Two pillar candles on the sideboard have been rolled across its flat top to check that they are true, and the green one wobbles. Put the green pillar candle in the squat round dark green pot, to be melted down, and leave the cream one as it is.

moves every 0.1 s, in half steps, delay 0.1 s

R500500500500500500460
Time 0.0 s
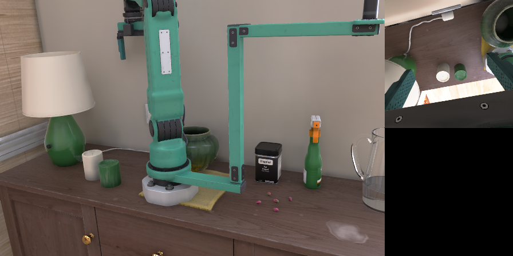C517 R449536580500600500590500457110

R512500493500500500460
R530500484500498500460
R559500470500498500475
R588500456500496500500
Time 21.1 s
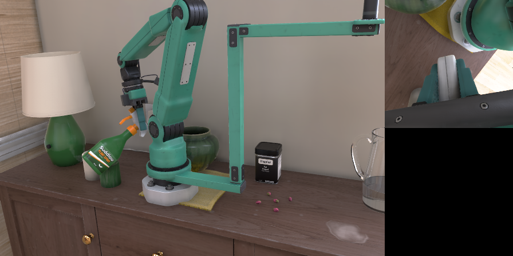C517 R456587531514597483535479409024

R519482501493544488500
R518484495495544487500
R521486495493544488500
R528492495490538490500
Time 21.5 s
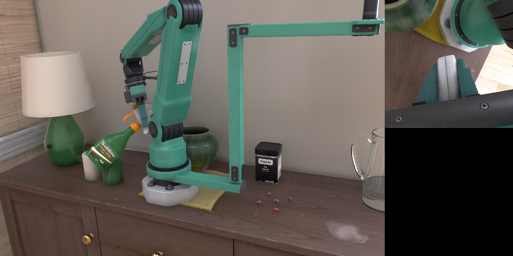C517 R460585531517596476513474404024

R537500503488532497500
R537508513492526504500
R529512522500522510500
R521512526508520510500
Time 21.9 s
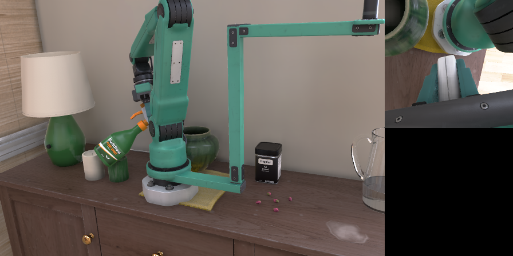C517 R466584532515593467494467406024

R516510530510520510500
R514510529513520506500
R514508529513520506500
R514508529514520505500
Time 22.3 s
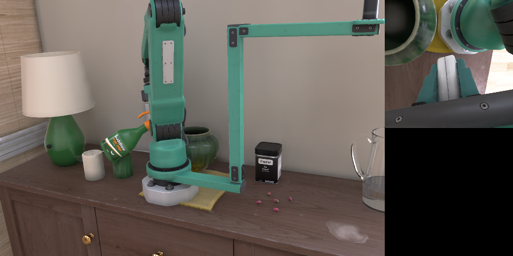C517 R471586537507595469486470406025

R512506525512520503500
R508506520511516502500
R505504511
R504500505502504504500
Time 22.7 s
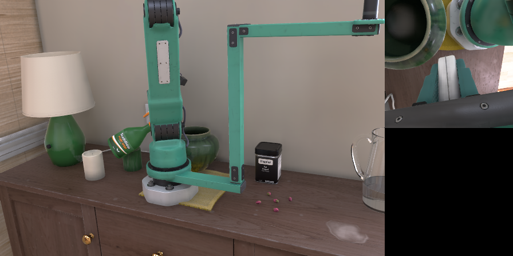C517 R473588541504597475477476406024

R508496503502502504500
R509496504
R512496503503500507500
hold
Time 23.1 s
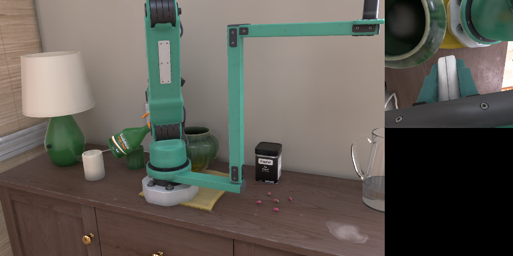C517 R472588541504597476475478406024

R513496502
R513486502
R512470503504500508500
R513438506510502507500
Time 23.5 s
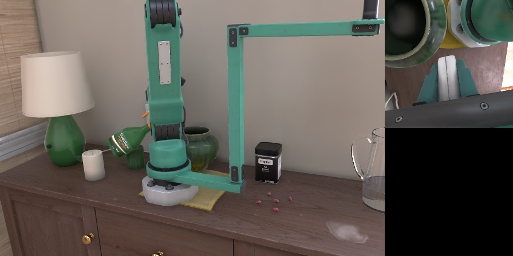C517 R472587541504597477475478406024

R514406512519502508500
R518382520528506509500
R524372529532510510500
R538378543529514508500
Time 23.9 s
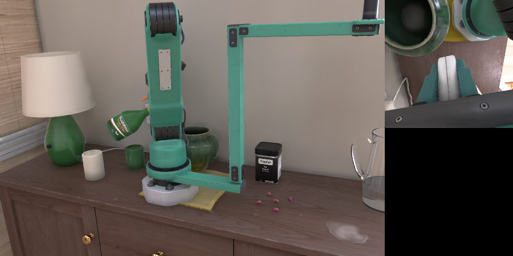C517 R473572543502599488474489404024

R556392553520512506500
R577422547511496505500
R594452533507480505500
R609478511502476504500
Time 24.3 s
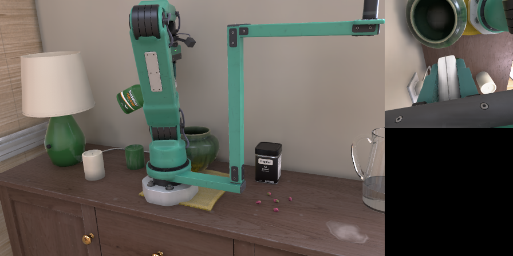C517 R483555551500600499471499404024

R614490496502484504500
R617496481503494502500
R620496470504502501500
R622496460504508501500
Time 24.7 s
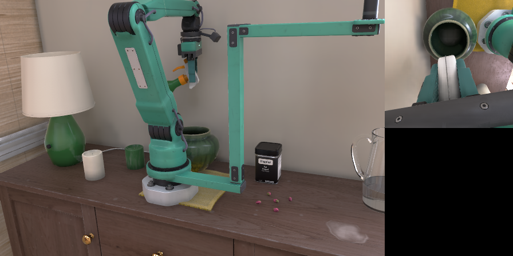C517 R502553550500600500480500402024

R625494452506510499500
R625490447506506495500
R626488443508504488500
R624486442508498484500
